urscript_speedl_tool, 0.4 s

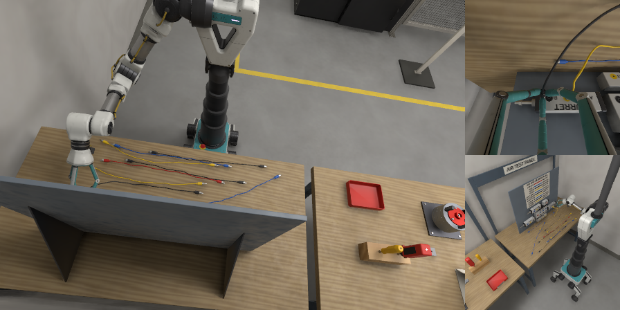R -447 1038 289, -7 68 -73, 83 -37 -42, 12, tips 0 -11 199, 8 8 198, -13 8 199. Base. Camera 1964, 12 89 44, 99 -13 0

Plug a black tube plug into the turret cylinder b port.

speedl(in_tool([-0.010, 0.033, 0.036, 0.01, 0.03, 0.00]), a=5)
rq_move(255)
set_thumb([0.000, 0.000, 0.000])
set_index([0.000, 0.000, 0.000])
set_middle([0.000, 0.000, 0.000])
set_base([0.000, 0.000, 0.000])
